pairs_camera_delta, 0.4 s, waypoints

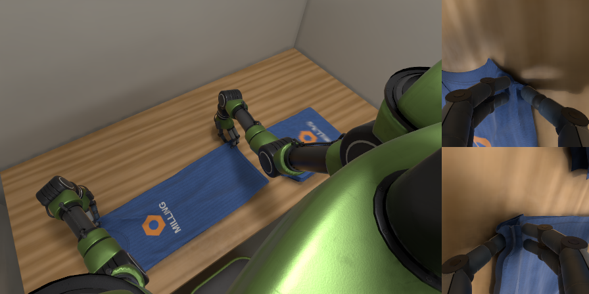R 42 -15 1133, 25 83 50, 70 20 -68, 18, tips 0 -18 145, 12 17 146, -12 17 146. L -459 268 921, 18 78 60, -27 -54 79, 14, tips 0 16 144, 12 -15 146, -12 -15 146. Base. Camera 1769, 3 -57 -82

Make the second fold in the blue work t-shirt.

R: position x=-2 y=-4 z=-1 rotation rx=+2.3 ry=-1.2 rz=+1.2 grip=+19 thumb thumb_x=+0 thumb_y=-11 thumb_z=+1 index index_x=+0 index_y=+9 index_z=+1 middle middle_x=+0 middle_y=+9 middle_z=+1 | L: position x=-2 y=-3 z=+0 rotation rx=+1.6 ry=-0.9 rz=+0.7 grip=+19 thumb thumb_x=+0 thumb_y=+10 thumb_z=+1 index index_x=+0 index_y=-10 index_z=+1 middle middle_x=+0 middle_y=-10 middle_z=+1 | base forward=+0 left=+0 turn_left=+0.0
